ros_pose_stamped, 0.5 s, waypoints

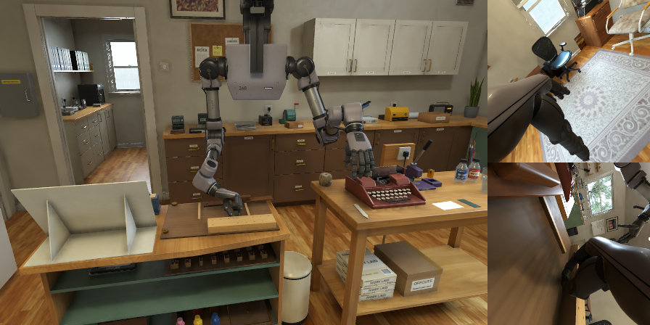R 389 -89 873, 56 28 -78, -19 96 20, 0, tips 15 37 122, 21 53 123, 5 44 69, -11 40 61, -27 38 56. L 488 350 1125, 0 0 -100, -100 0 0, 96, tips 15 12 123, 26 -105 124, 5 -106 125, -16 -106 122, -40 -102 103. Base. Camera 1527 -29 1478, -95 -2 -30, -2 100 -1
right_pose: {position: {x: 0.3892, y: -0.0889, z: 0.8728}, orientation: {x: -0.062, y: 0.942, z: 0.127, w: 0.304}}
right_gripper: {position: 0.0000}
right_thumb: {thumb_x: 0.0149, thumb_y: 0.0374, thumb_z: 0.1225}
right_index: {index_x: 0.0209, index_y: 0.0526, index_z: 0.1234}
right_middle: {middle_x: 0.0050, middle_y: 0.0436, middle_z: 0.0695}
right_ring: {ring_x: -0.0114, ring_y: 0.0404, ring_z: 0.0615}
right_little: {little_x: -0.0272, little_y: 0.0380, little_z: 0.0563}
left_pose: {position: {x: 0.4879, y: 0.3500, z: 1.1252}, orientation: {x: -0.707, y: 0.707, z: -0.001, w: 0.000}}
left_gripper: {position: 0.0960}
left_thumb: {thumb_x: 0.0150, thumb_y: 0.0120, thumb_z: 0.1231}
left_index: {index_x: 0.0259, index_y: -0.1054, index_z: 0.1244}
left_middle: {middle_x: 0.0050, middle_y: -0.1062, middle_z: 0.1253}
left_ring: {ring_x: -0.0161, ring_y: -0.1064, ring_z: 0.1217}
left_little: {little_x: -0.0397, little_y: -0.1020, little_z: 0.1032}
base: {forward: 0.0000, left: 0.0000, turn_left: 0.000}

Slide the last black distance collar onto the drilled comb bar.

right_pose: {position: {x: 0.3901, y: -0.0881, z: 0.8962}, orientation: {x: -0.062, y: 0.942, z: 0.127, w: 0.304}}
right_gripper: {position: 0.0151}
right_thumb: {thumb_x: 0.0151, thumb_y: 0.0264, thumb_z: 0.1236}
right_index: {index_x: 0.0223, index_y: 0.0684, index_z: 0.1245}
right_middle: {middle_x: 0.0050, middle_y: 0.0436, middle_z: 0.0720}
right_ring: {ring_x: -0.0114, ring_y: 0.0404, ring_z: 0.0640}
right_little: {little_x: -0.0272, little_y: 0.0380, little_z: 0.0578}
left_pose: {position: {x: 0.4881, y: 0.3503, z: 1.1255}, orientation: {x: -0.707, y: 0.707, z: -0.001, w: 0.000}}
left_thumb: {thumb_x: 0.0150, thumb_y: 0.0119, thumb_z: 0.1231}
base: {forward: -0.0001, left: 0.0002, turn_left: 0.000}
